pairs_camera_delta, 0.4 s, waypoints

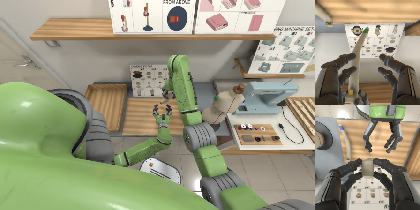R 82 -63 712, -3 44 90, -100 4 -6, 23, tips 18 -19 146, 18 20 146, -18 20 146, -18 -19 146. L 32 20 792, -1 -68 73, -100 -2 -4, 55, tips 18 35 146, 18 -35 147, -18 -36 147, -18 35 146. Base. Camera 1661, 0 -52 -85

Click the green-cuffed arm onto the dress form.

R: position x=+54 y=+13 z=-26 rotation rx=+16.1 ry=-6.6 rz=-18.7 grip=-15 thumb thumb_x=+0 thumb_y=+23 thumb_z=-11 index index_x=+0 index_y=-34 index_z=-18 middle middle_x=+0 middle_y=-36 middle_z=-19 ring ring_x=+0 ring_y=+35 ring_z=-18 | L: position x=-24 y=-22 z=+15 rotation rx=-15.1 ry=+2.1 rz=+4.9 grip=-1 thumb thumb_x=+0 thumb_y=+0 thumb_z=+0 index index_x=+0 index_y=+0 index_z=+0 middle middle_x=+0 middle_y=-1 middle_z=+0 ring ring_x=+0 ring_y=+0 ring_z=+0 | base forward=+0 left=+0 turn_left=+0.0
